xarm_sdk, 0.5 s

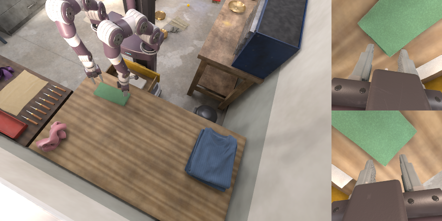R 353 -101 891, 13 9 -99, 83 -56 6, 47. L 341 119 887, 15 -9 -99, -73 -68 -5, 47. Base. Camera 715 559 1884, -35 -10 -93, -43 90 7
right.set_servo_cartesian([353.1, -100.7, 890.6, 176.6, -8.5, 56.7])
right.set_gripper_position(421)
left.set_servo_cartesian([340.6, 119.0, 887.3, -177.2, -9.4, -47.5])
left.set_gripper_position(422)
base.move(0.0, 0.0, 0.0)

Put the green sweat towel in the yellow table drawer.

right.set_servo_cartesian([363.0, -100.2, 885.6, 182.3, -8.1, 36.9])
left.set_servo_cartesian([351.5, 121.2, 882.5, -182.1, -8.8, -27.9])
base.move(0.1, 0.0, 0.0)
